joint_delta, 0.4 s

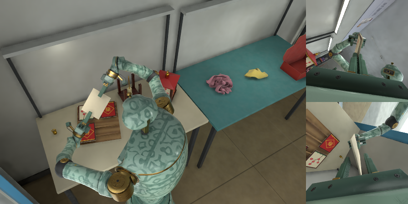R joints 68 57 -28 119 140 -101 80, 416 -184 413, 22 71 -67, -29 70 65, 40. L joints 85 7 -122 67 -86 -105 -50, 447 -89 326, -22 -71 67, -30 70 65, 3. Torso joints 389. Base. Camera -204 544 1445, 24 -60 -77, -91 -41 3

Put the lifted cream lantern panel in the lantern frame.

R496496498503491505500500 L500500500500500500500497 B500500500
